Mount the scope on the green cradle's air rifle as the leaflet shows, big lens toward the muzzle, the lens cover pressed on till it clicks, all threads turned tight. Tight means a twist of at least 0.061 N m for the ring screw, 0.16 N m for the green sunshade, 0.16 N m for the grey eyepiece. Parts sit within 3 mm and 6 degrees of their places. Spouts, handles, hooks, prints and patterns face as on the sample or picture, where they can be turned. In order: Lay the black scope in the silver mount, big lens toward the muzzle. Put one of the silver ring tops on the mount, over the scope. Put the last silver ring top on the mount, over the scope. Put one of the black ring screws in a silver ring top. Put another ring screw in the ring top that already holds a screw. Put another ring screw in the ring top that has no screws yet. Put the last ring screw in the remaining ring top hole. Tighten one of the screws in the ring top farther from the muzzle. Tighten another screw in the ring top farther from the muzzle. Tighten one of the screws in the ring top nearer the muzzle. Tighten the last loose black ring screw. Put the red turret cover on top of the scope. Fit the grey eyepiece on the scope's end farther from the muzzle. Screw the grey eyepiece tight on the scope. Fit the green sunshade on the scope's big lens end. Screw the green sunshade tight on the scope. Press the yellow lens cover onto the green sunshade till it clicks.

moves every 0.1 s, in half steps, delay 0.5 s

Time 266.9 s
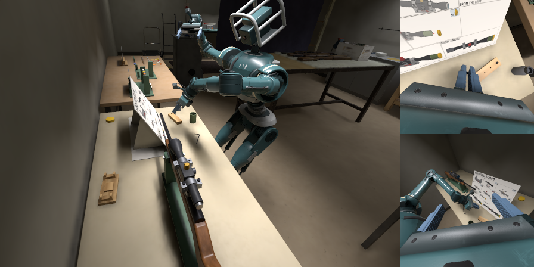C533 R486541555484537408402508520110e519573654 L474630494445583513518497598007e541559423

L520470397500486498500e579498465
L519468395500486498500e578498471
L520468397500486498500e575504475
L522468397500486498500e572510480
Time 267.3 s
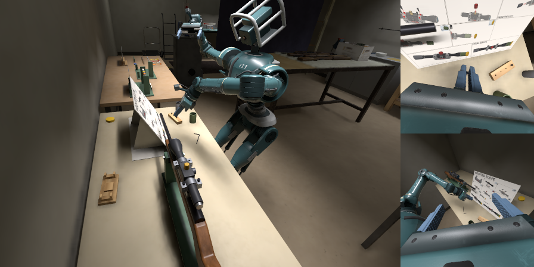C533 R486541555484537408402508520110e518573654 L478623471445583508507495600007e558557411

L520468397500486500500e566512485
L520468397498486500500e557510491
L519468395498488498500
L520468397498488498500
